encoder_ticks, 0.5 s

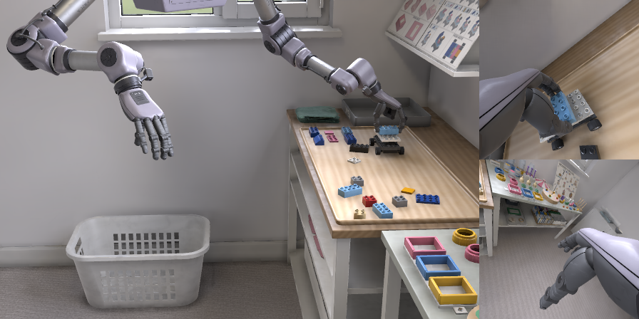R joints -24 51 126 27 -58 32, 397 -406 254, 0 0 -100, 100 0 0, 96, tips 15 -12 123, 26 105 124, 5 106 125, -16 106 122, -40 102 103. L joints -13 33 83 0 -48 63, 381 566 88, 2 -2 -100, -65 -76 0, 57, tips 14 -11 124, 24 -83 125, 5 -83 125, -12 -42 56, -28 -39 51. Torso joints 735. Base. Camera 1596 -1207 732, -70 63 -34, 67 74 -1
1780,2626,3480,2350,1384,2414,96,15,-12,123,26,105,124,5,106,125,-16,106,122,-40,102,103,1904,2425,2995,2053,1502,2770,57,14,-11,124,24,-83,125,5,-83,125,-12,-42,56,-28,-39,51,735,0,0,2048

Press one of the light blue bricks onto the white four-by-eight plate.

1779,2626,3480,2350,1384,2414,96,15,-12,123,26,105,124,5,106,125,-16,106,122,-40,102,103,1913,2417,2976,2047,1514,2765,43,21,-55,111,22,-59,121,5,-61,119,-12,-43,56,-28,-40,50,735,0,0,2048
